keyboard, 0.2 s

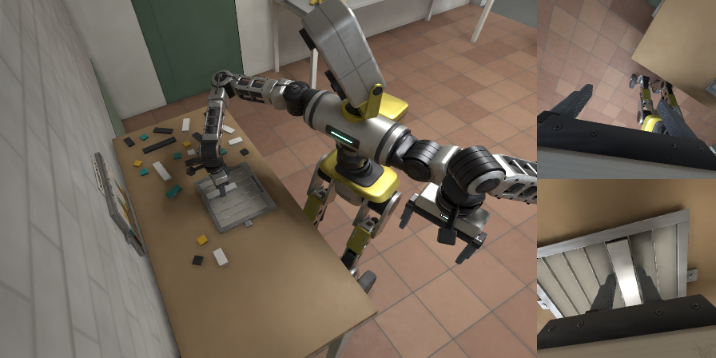R -233 948 780, 0 100 0, -47 0 88, 38. L 302 598 342, 0 100 0, -72 0 69, 110. Base. Camera 975, -4 75 66, 100 5 0

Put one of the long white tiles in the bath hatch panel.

R> r2 z6
